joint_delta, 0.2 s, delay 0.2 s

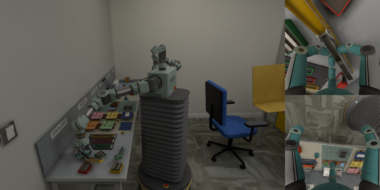R joints 108 93 -74 134 -129 152 73, 240 -421 313, 0 0 -100, 0 100 0, 142, tips 0 -82 147, 71 41 147, -71 41 147. L joints 81 33 114 60 64 82 -41, 341 700 20, 0 0 -100, 23 97 0, 18, tips 0 21 132, 12 -9 130, -12 -9 130. Torso joints 389. Base. Camera -468 1457 799, 40 -85 -33, -91 -42 -3

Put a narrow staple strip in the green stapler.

R500499501499498504497500 L512500523537500471403485t500492496i497504496m503505497 T499 B500500500
